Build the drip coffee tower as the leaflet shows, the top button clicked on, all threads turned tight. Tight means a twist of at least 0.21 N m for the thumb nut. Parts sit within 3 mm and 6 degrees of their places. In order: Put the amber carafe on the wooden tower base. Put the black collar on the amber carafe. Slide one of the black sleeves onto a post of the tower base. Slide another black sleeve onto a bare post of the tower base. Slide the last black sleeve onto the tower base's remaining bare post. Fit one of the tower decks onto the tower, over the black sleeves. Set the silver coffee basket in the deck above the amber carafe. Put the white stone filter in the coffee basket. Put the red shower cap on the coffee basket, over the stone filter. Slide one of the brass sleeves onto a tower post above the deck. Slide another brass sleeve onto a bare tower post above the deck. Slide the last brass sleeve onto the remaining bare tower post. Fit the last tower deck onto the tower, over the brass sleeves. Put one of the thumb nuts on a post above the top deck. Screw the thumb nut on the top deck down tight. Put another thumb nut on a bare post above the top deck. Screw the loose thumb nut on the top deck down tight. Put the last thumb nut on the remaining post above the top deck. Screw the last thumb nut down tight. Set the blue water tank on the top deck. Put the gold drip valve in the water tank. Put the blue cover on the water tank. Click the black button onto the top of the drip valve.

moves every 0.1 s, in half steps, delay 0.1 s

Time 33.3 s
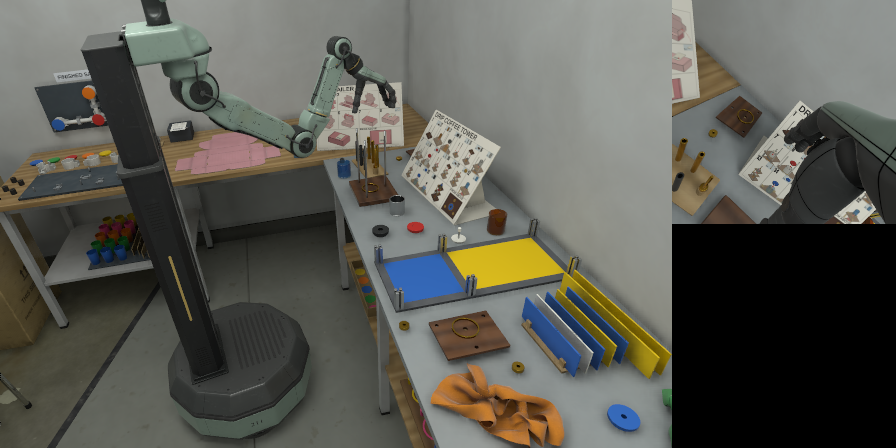C532 R525632669500600500593500536115t519487648i527625649m505626650r484626645e457645627

hold
R506498503
R516496510
R527492518
R540490525
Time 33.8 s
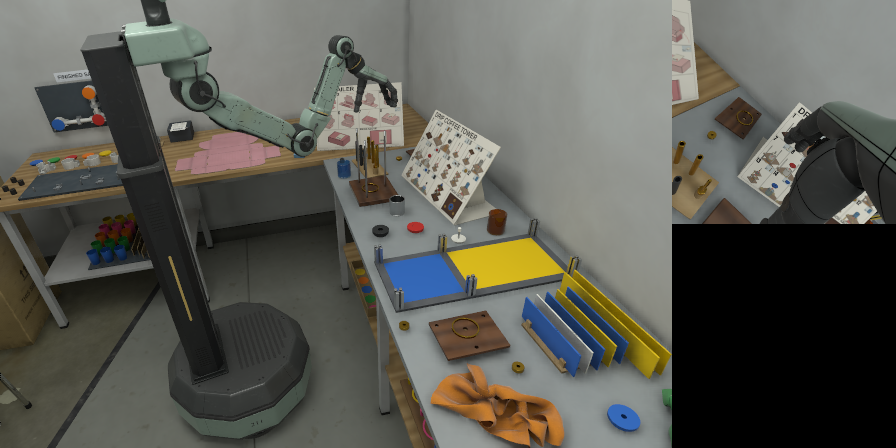C532 R528631671500600500593500536115t519487648i527625649m505626650r484626645e459643628

R547488530
R545488528
R537490525
R527492518
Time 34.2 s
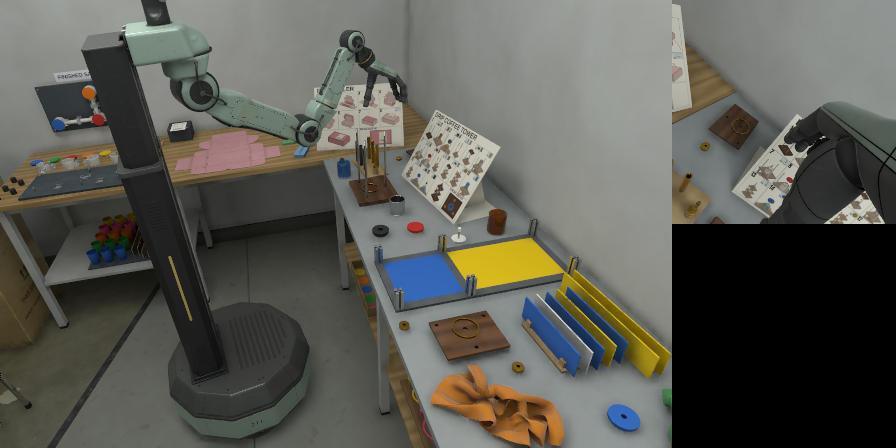C532 R538629677500600500593500536115t519487648i527625649m505626650r484626645e463635631

R516496510
hold
hold
hold
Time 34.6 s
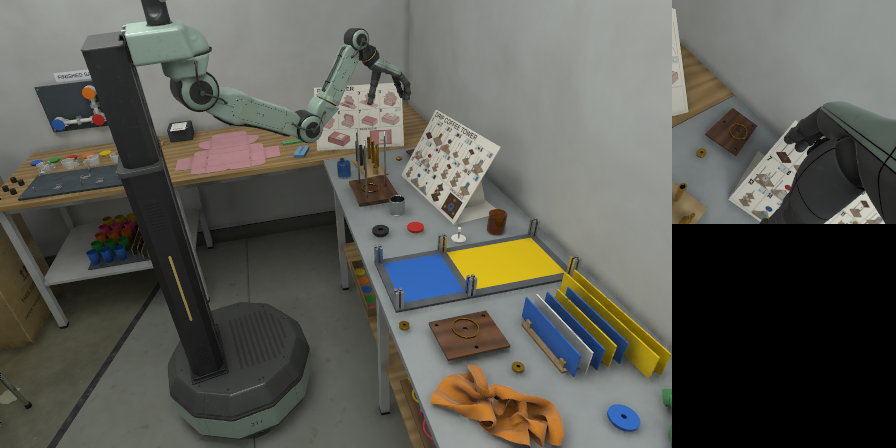C532 R540628679500600500593500536115t519487648i527625649m505626650r484626645e464634631

B500500501
B502500505
B504500511
B505500517
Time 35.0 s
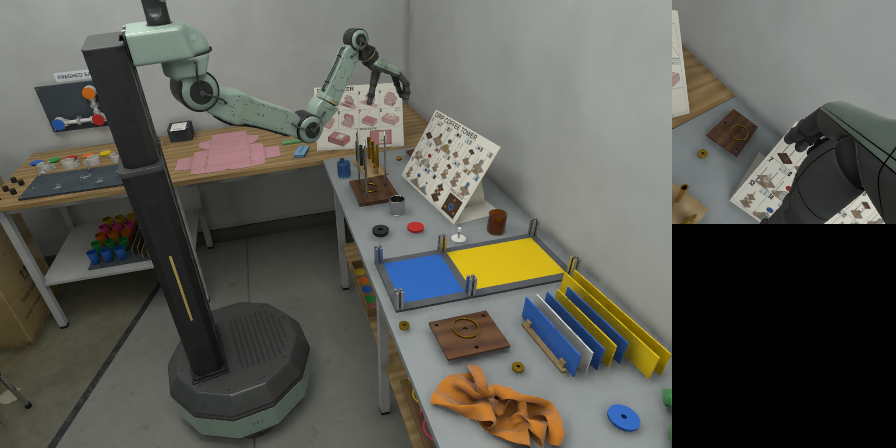C532 R539628681500600500593499537115t519487648i527625649m505626650r484626645e464634633

B506500522
R497500503 B508500527
B510500532
B512500537
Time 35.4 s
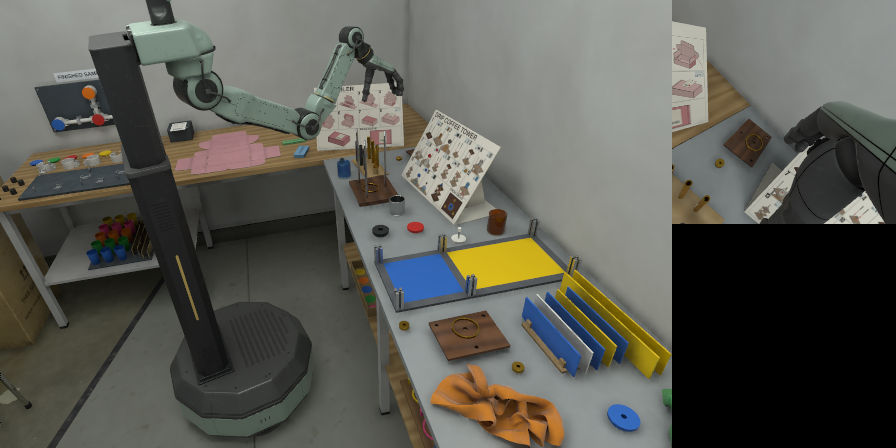C532 R532628696500600500589499545115t519487648i527625649m505626650r484626645e462634641

B513500541
B514501545
R499498501 B515501550
B517501553
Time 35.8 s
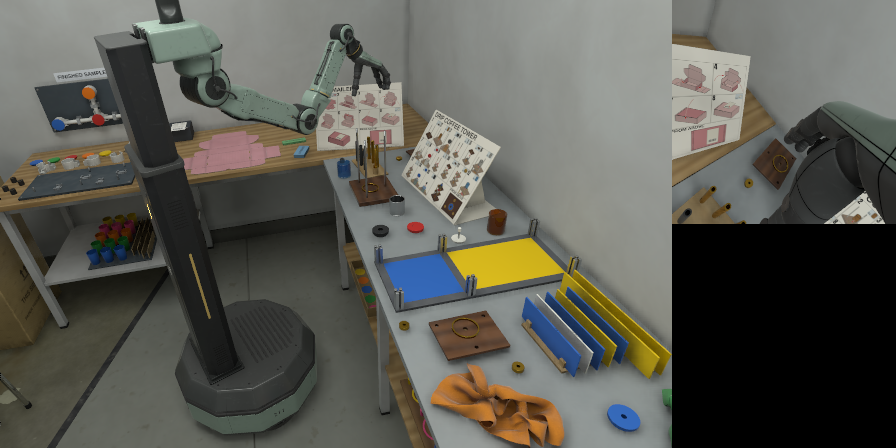C532 R520628720500600500582500557115t519487648i527625649m505626650r484626645e458634656

R499500501 B518501555
B518501558
B519501562
B520501565
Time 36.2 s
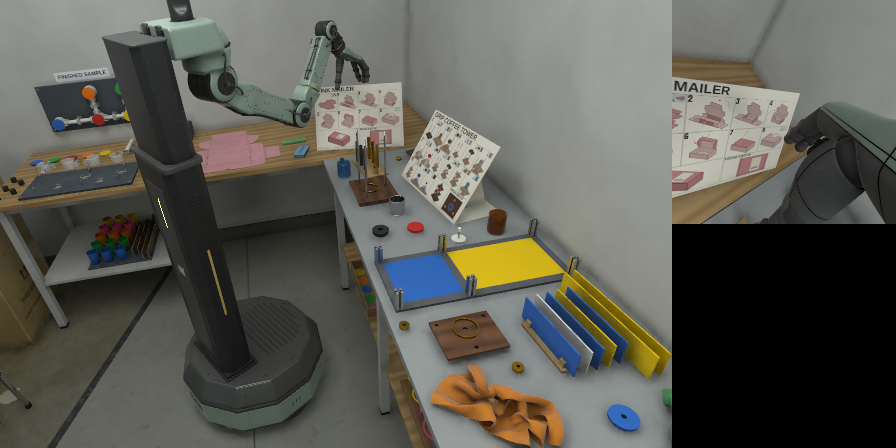C532 R499628747500600500571500570115t519487648i527625649m505626650r484626645e449634673

B521501566
B521501568
B522502569
B522502570
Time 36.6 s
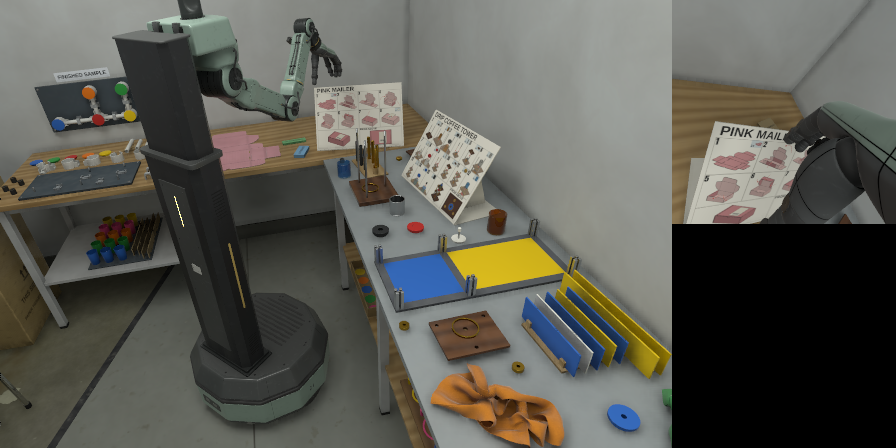C532 R469628774500600500555500584115t519487648i527625649m505626650r484626645e436634691

B522502569
B521502568
B521502568
B521502567
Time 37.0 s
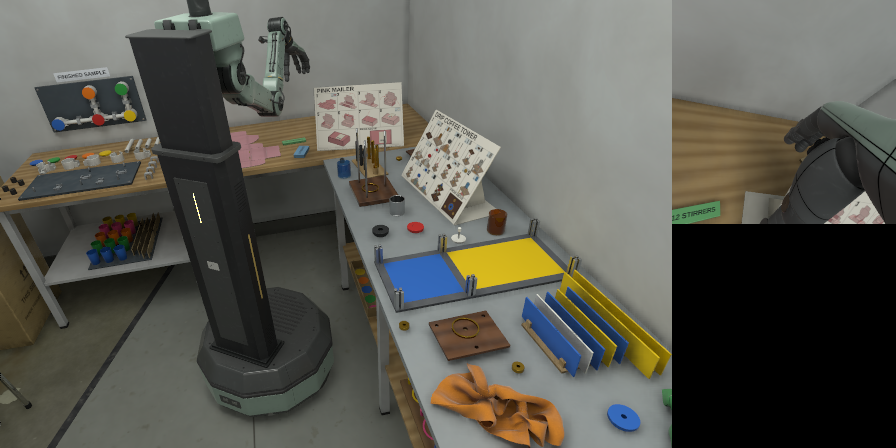C532 R433628794500600500536500593115t519487648i527625649m505626650r484626645e418634706

B521502565
B521502563
B520501562
B519501559
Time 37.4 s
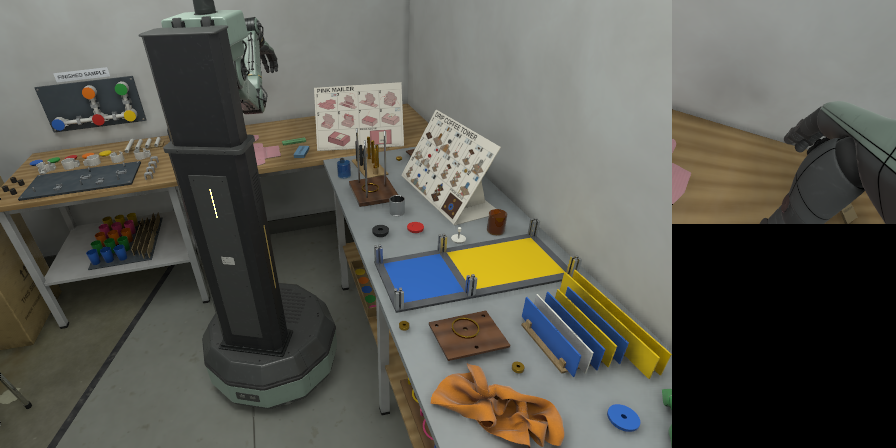C532 R396628806500600500517500599115t519487648i527625649m505626650r484626645e399634717

B517501557
B516501555
B516501551
B515501547
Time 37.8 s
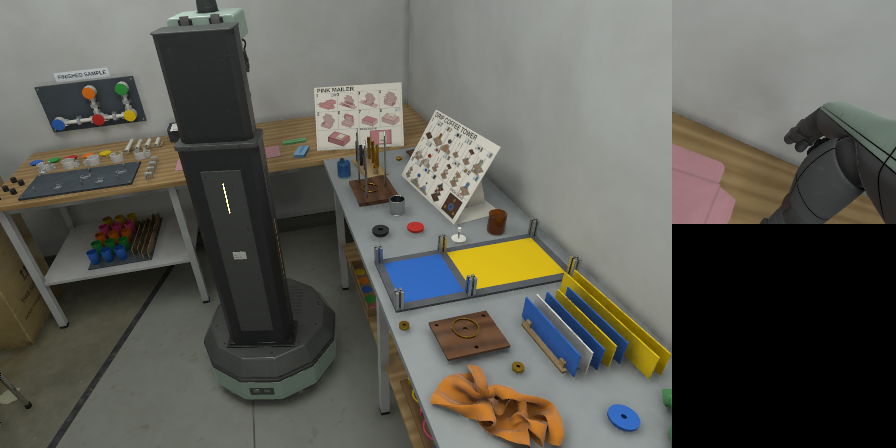C532 R364628810500600500500500600115t519487648i527625649m505626650r484626645e382634723

B513501542
B511501538
R501498499 B510501533
B509501528
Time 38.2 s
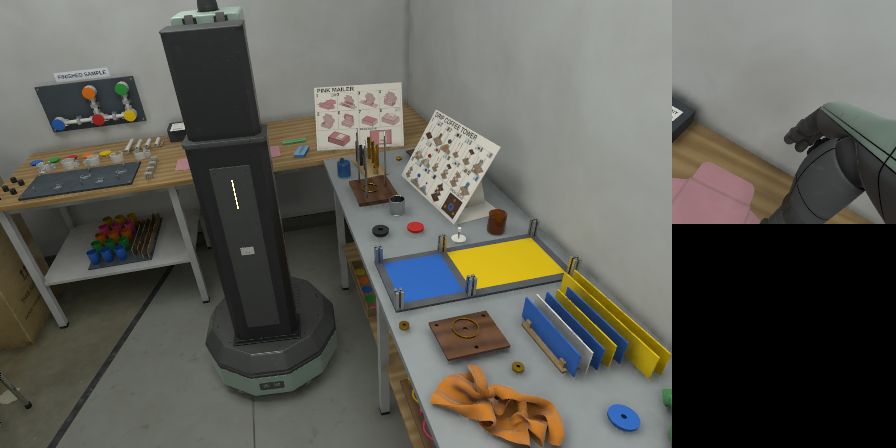C532 R341628810500600500488500599115t519487648i527625649m505626650r484626645e369634725

R503500500 B508501523
B506501518
R504500501 B504501513
R503498500 B502501508
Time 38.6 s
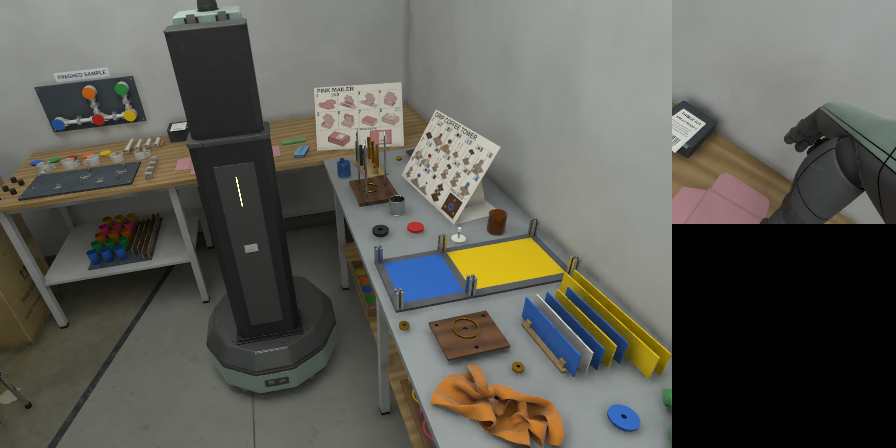C532 R331628809500600500482500598115t519487648i527625649m505626650r484626645e363634726

B499501504
B494501502
B487501502
B479501503
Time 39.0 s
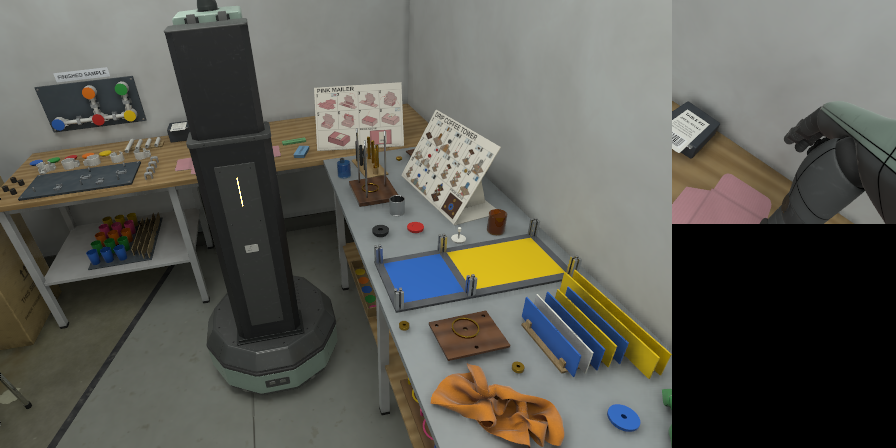C532 R331629807500600500482500598115t519487648i527625649m505626650r484626645e364634724

B471500505
B464500507
B458500506
B452500506
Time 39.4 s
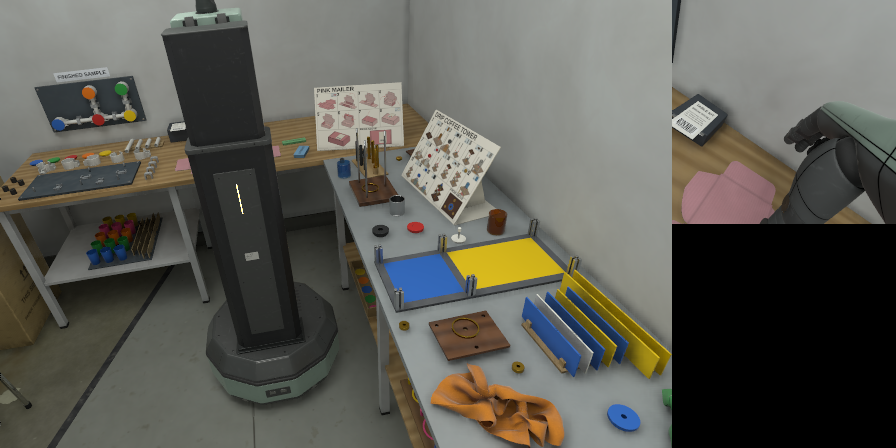C532 R334628792500600500483500598115t519487648i527625649m505626650r484626645e367634709

B447500506
B443499506
B440499506
B438499505
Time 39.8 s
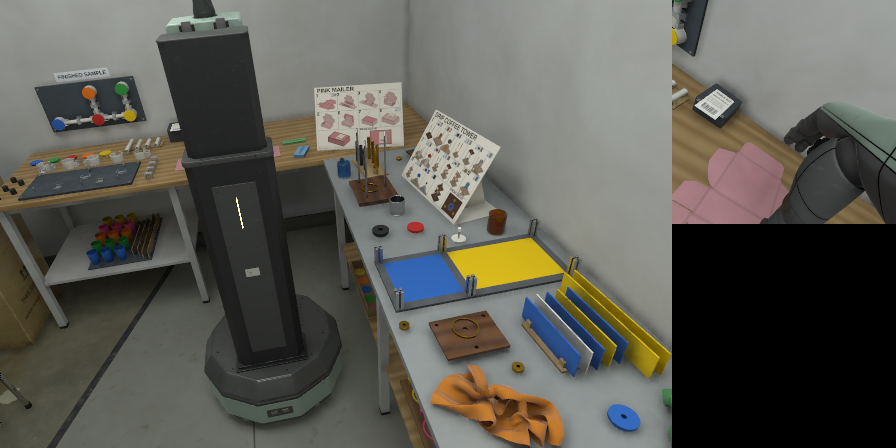C532 R337628767500600500482500598115t519487648i527625649m505626650r484626645e370634684

B438499503
B439499503
B440499502
B442499502
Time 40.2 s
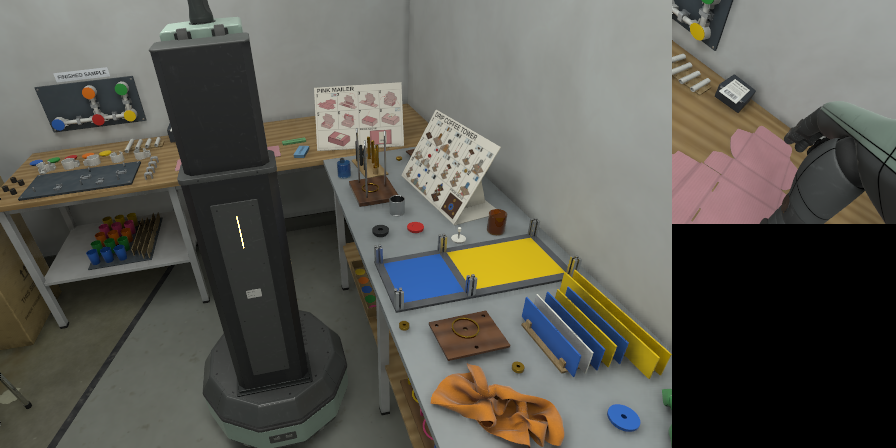C532 R341628740500600500481500598115t519487648i527625649m505626650r484626645e375634657

B446499501
B450499500
B456499499
B462499499
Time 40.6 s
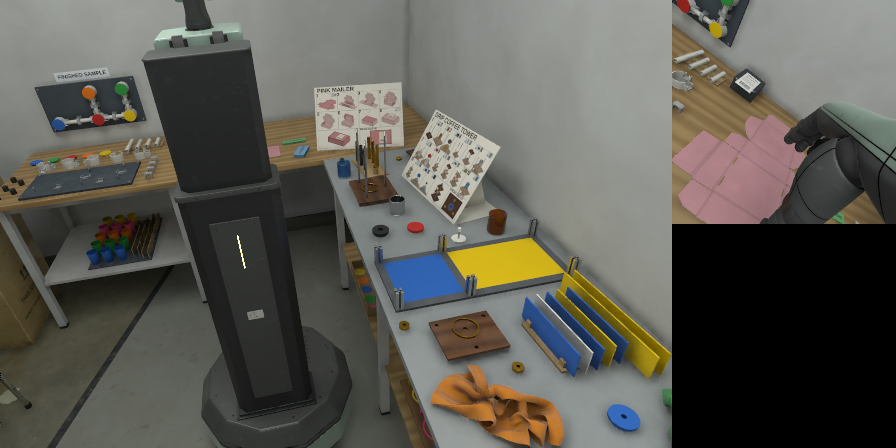C532 R345628718500600501481499598115t519487648i527625649m505626650r484626645e378634635

B469499499
B477499498
B485499498
B493499498
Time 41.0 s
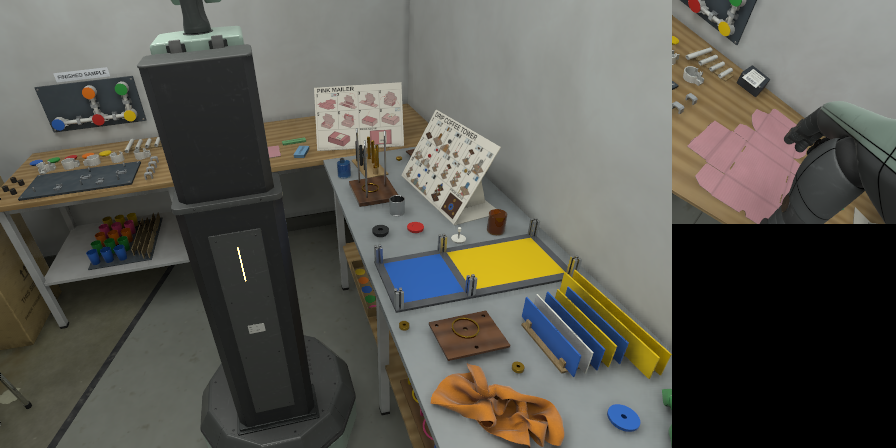C532 R347628707500600501481499598115t519487648i527625649m505626650r484626645e380634625

hold
hold
hold
hold
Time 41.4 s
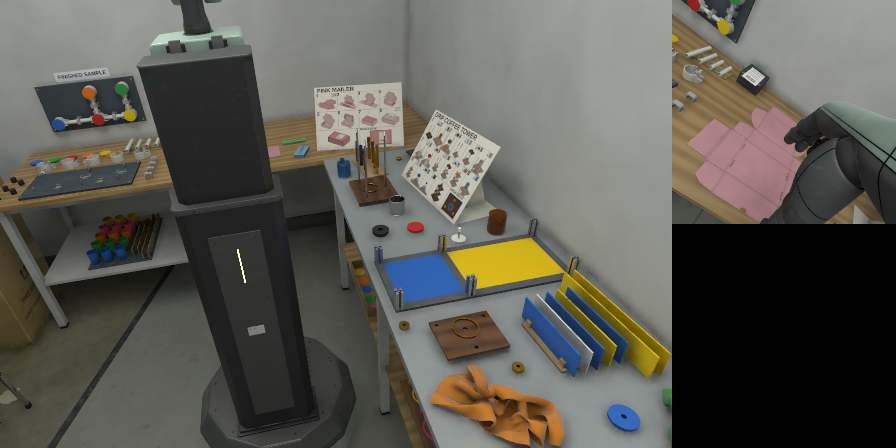C532 R347628707500600500481500598115t519487648i527625649m505626650r484626645e381634624

B500500500
hold
Ri501500500m501500500r500485501
Ri502500500m502500500r500454492
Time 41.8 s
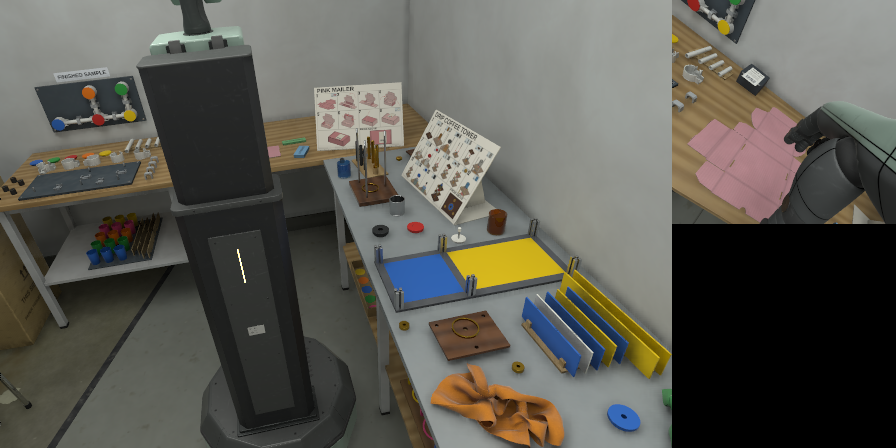C532 R347628707500600500481500598115t519487648i527625649m505626650r484623646e381634624

Ri503500500m502500500r502428461
Rm502500500r503441441
Rr503471449
hold
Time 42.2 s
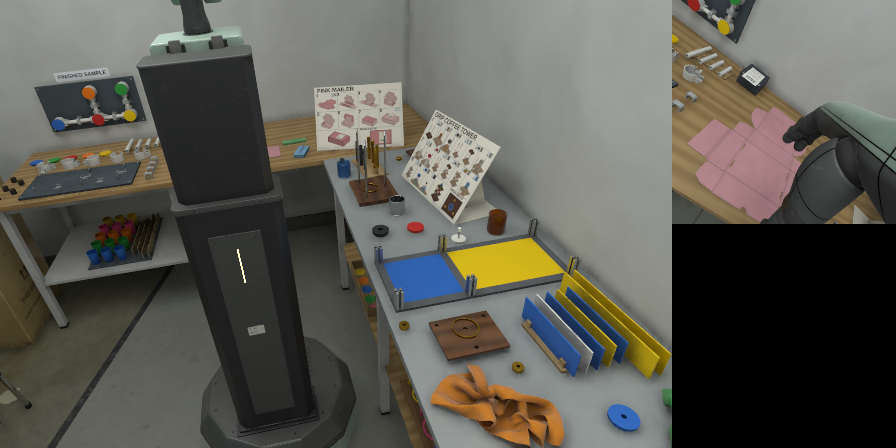C532 R347628707500600500481500598115t519487647i530625649m508626650r486548591e381634624

Rr500499492
Rt500501500i500498501m500499500r500501494
R501488501501500501500t500504501i500493501m500496500
R504470504506500503500t500507501i500490501m500492500
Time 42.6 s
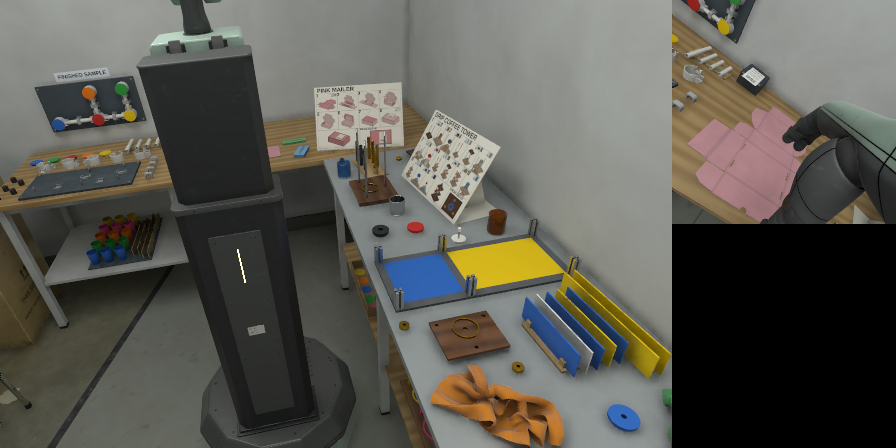C532 R347627707500600501481499598115t520489648i530622650m508624650r487548580e381633625

R508446506510502504500t500509501i500489500m500490500
R510424507514502506500t500510500i500490499m500489500
R513406510518502507500t500511500i500490500m500490500
R514396511520504508500t500511500i500490500m500489500
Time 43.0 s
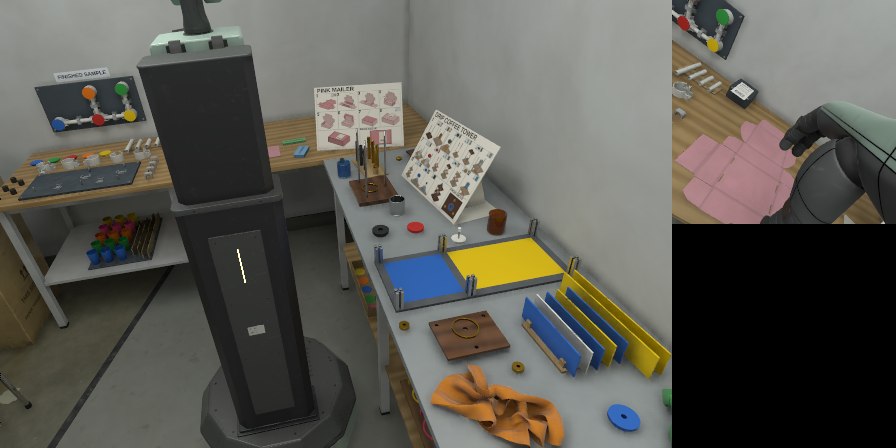C532 R349612710495599511482488598089t520501649i530608650m508611650r487549580e381628628

R514394511520504508500t500511500i501495500m500489500
R516394513520504508500t500505500i500496500m500495500
R521396507521504507500t500504500i500497500m500495500
R528396500523504508500t500501500i500498500m500499500
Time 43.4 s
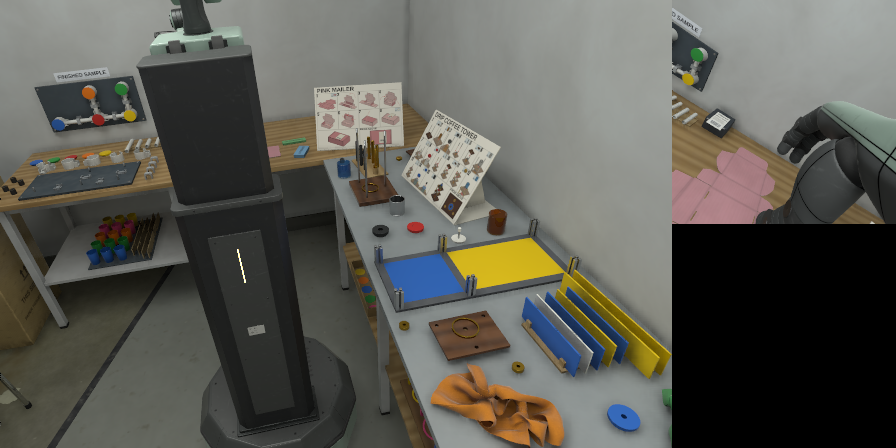C532 R353588712490596527487472595072t520510649i530601650m508602650r487549580e381618633

R535398496523504508500t500515499i500492500m500492499r500500498
R540398494523506508500t500501500i500499500m500499500r500499500
R544402490523508508500t500499500i500501500r500500501
R545404486523508508500
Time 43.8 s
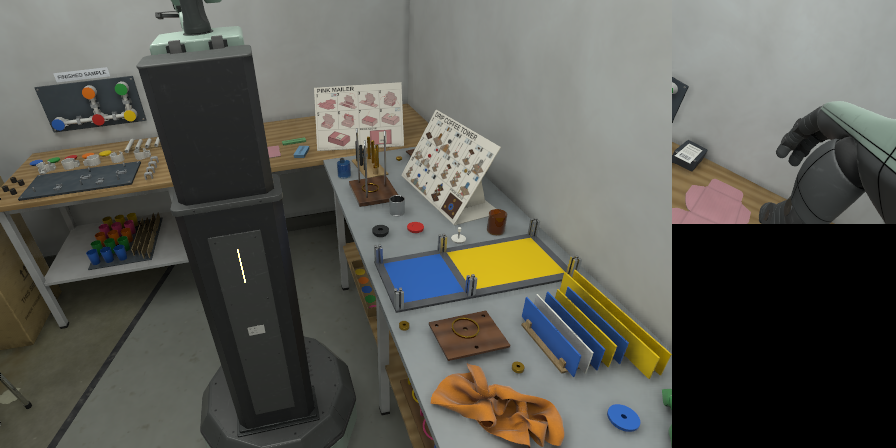C532 R361565712485589544493455589064t520515649i531598650m508599650r487548579e384610637

R549406482524506507500
R552410479524508507500
R555412476524508507500
R558414473524508507500
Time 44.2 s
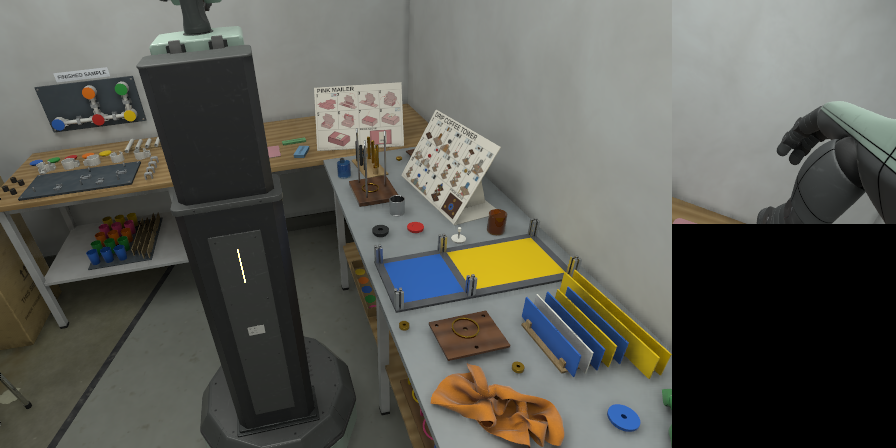C532 R372545708484578560501439580067t520513649i531599650m508599650r487549580e389604640

R558414470524510507500
R561418467524510507500
R562420463523510506500
R564424462523510506500
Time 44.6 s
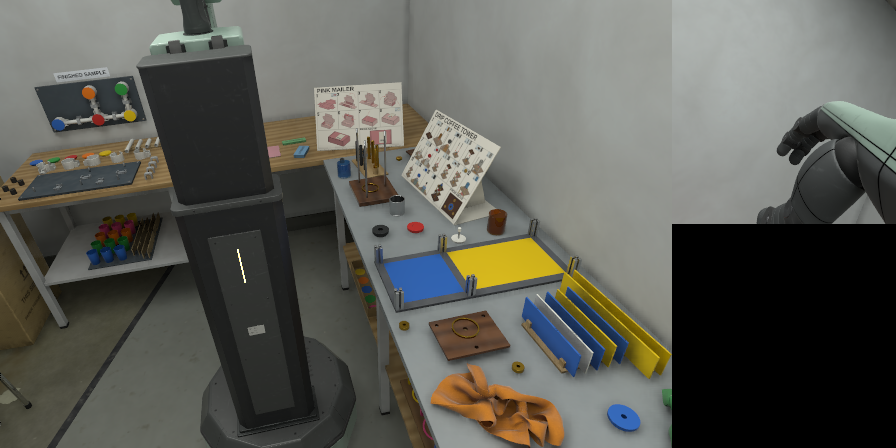C532 R386526701485565574510426567067t520513649i531599650m508599650r487549580e395597643

R566426459524512504500
R566428456524512504500
R566432453523512503500
R566436450523512503500
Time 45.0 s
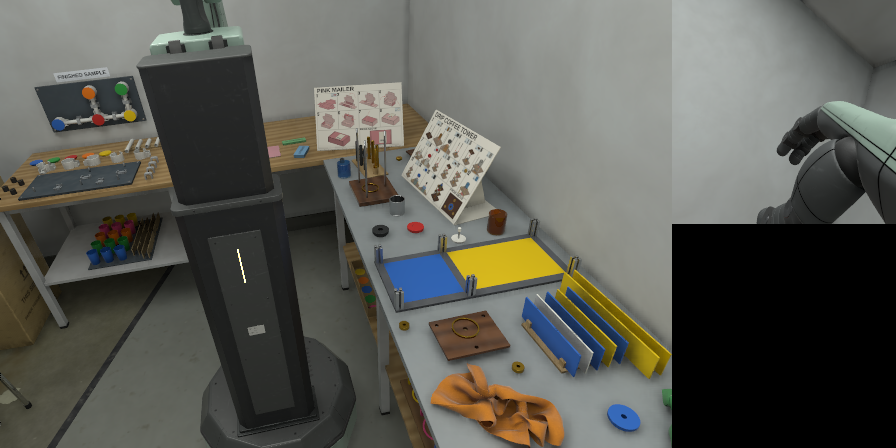C532 R401509692490551586517416552067t520513649i531599650m508599650r487549580e404590645

R569438448523514503500
R569440445521514501500
R569444442521514501500
R569446439523516500500
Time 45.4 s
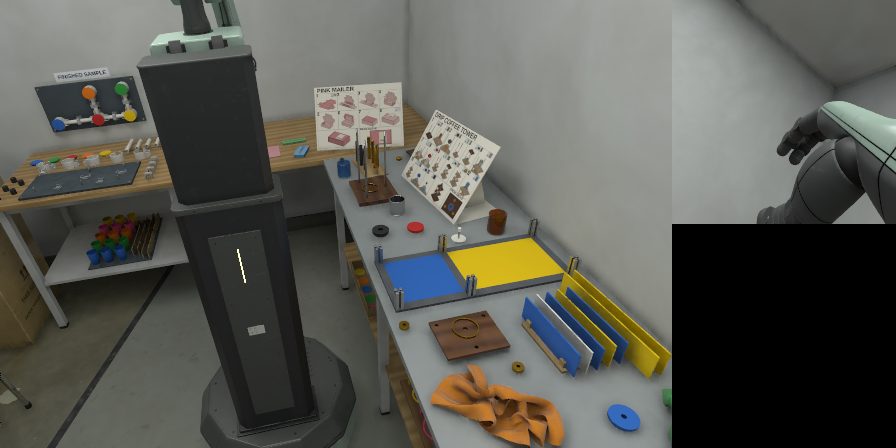C532 R416495680498535594523409535067t520513649i531599650m508599650r487549580e414584646

R569452439523516500500
R571454438520518500500
R571458435520518500500
R571462432521520499500
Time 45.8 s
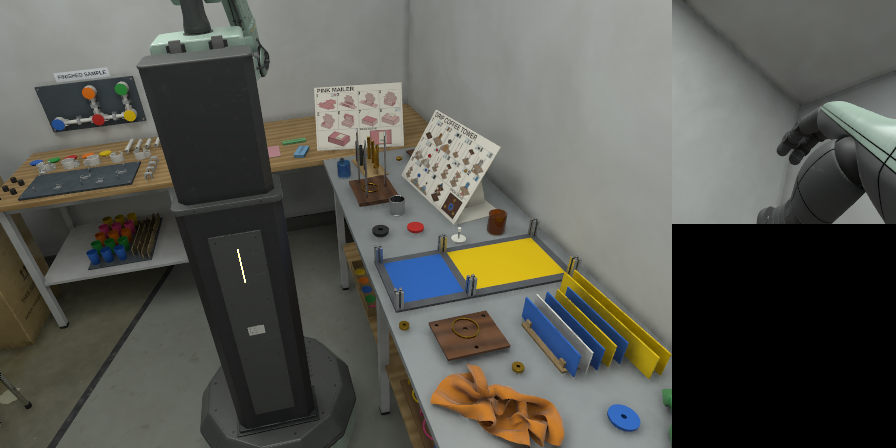C532 R432484666511520597526405516067t520513649i531599650m508599650r487549580e427578646

R572468431520522497500
R573472429517522497500
R573476429517522497500
R576484429516524496500
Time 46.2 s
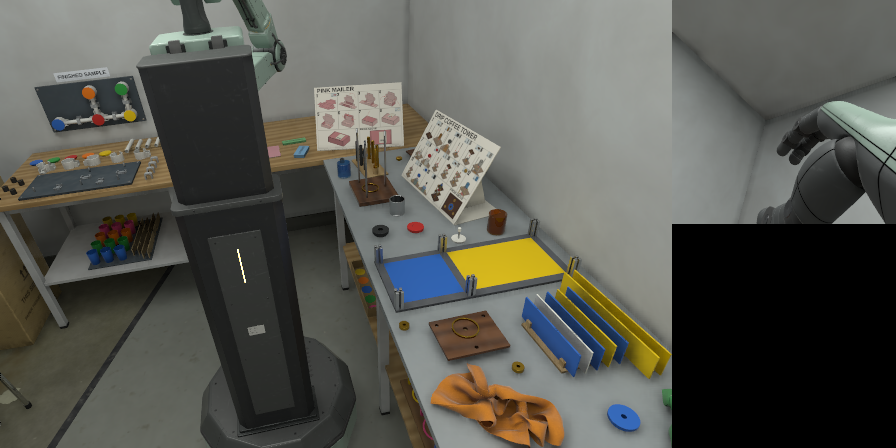C532 R449477650527506596526403498067t520513649i531599650m508599650r487549580e444574642

R578492431513528496500
R579500435511528497500
R576508443508526497500
R573514452504526499500
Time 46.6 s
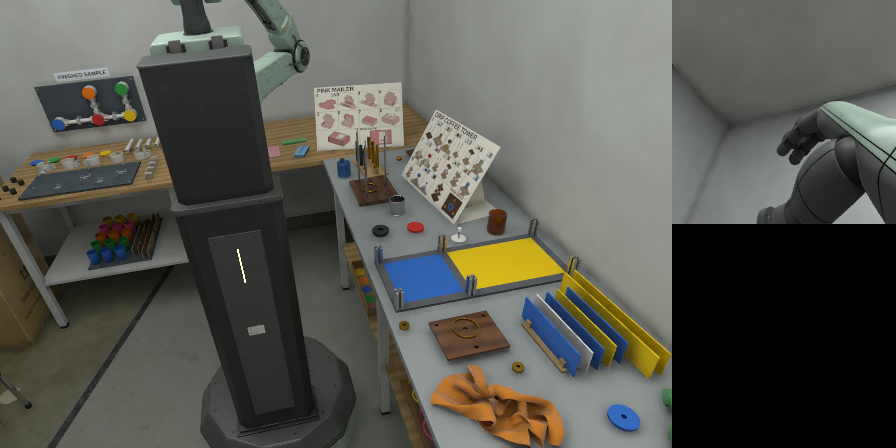C532 R467477636546497589521403485067t520513649i531599650m508599650r487549580e464576634

R558512465503520500500
R540510477501514501500
R520508489500508500500
hold
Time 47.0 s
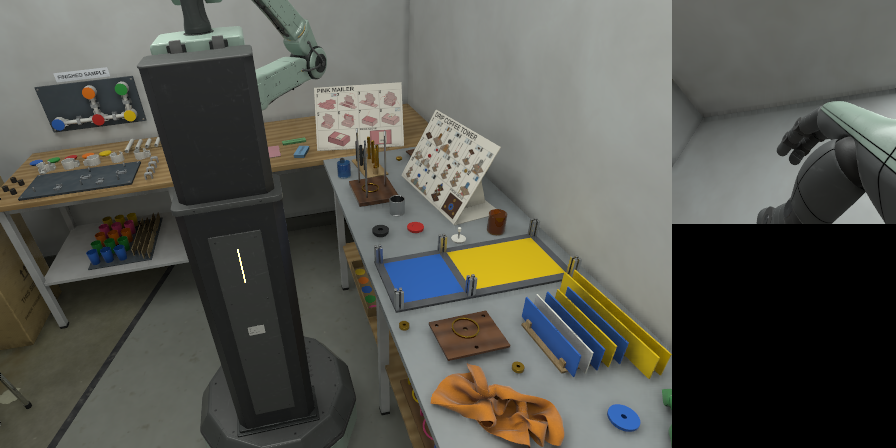C532 R477479630555496583519404482067t520513649i531599650m508599650r487549580e473580629

hold
hold
hold
R514504494500504500500
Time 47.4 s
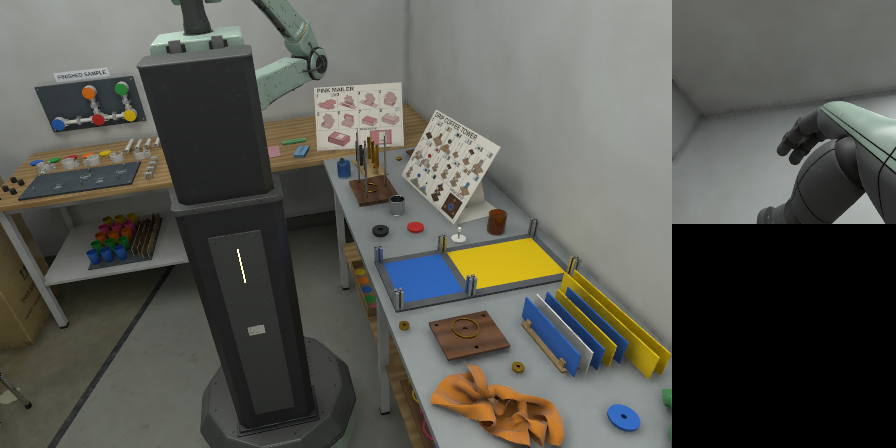C532 R477479630555496583519404482067t520513649i531599650m508599650r487549580e473580629

R530512487499508501500
R552524482497514503500
R571534477496518504500
R582542477494522506500
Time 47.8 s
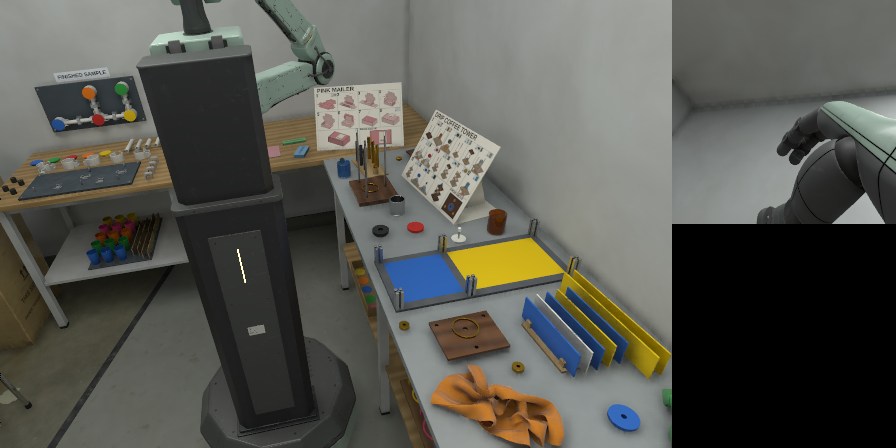C532 R488484626563498577519404482068t520513649i531599650m508599650r487549580e482585622

R586548479494522508500
R586554481492520511500
R586556481489518511500
R586556484490518513500
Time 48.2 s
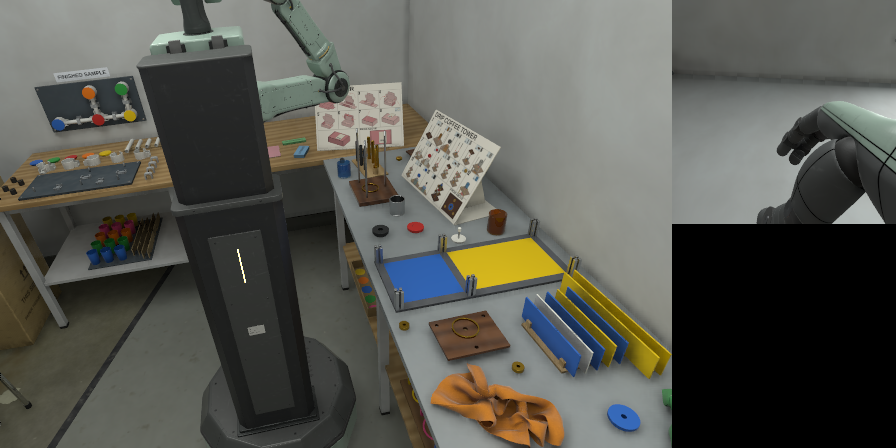C532 R507496621574508567524404485068t520513649i531599650m508599650r487549580e492597611

R585558486490516513500
R583560487489514514500
R582562486489514517500
R582562486489514517500
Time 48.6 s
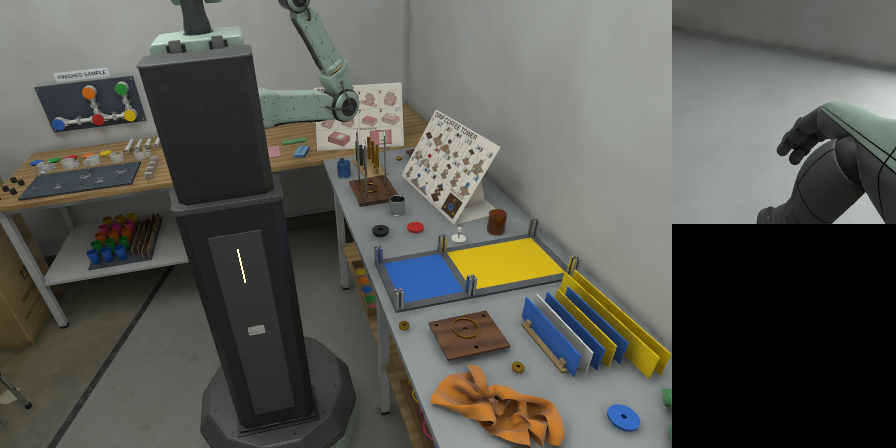C532 R527510617579521557533406489068t520513649i531599650m508599650r487549580e497608600

R581562484490514516500
R581564484489514517500
R581566484490512518500
R581566481490512518500
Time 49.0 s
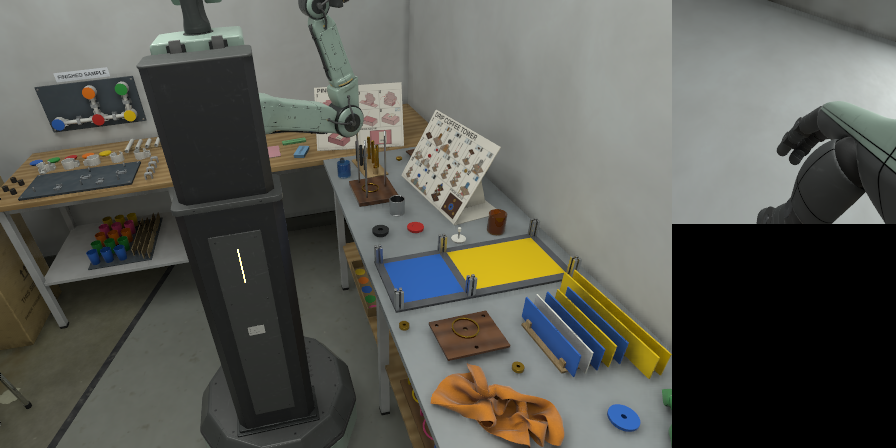C532 R545525614581536547544410493068t520513649i531599650m508599650r487549580e499617591

R581566481490512518500
R578566481490510518500
R576566480490510518500
R578568479492510520500
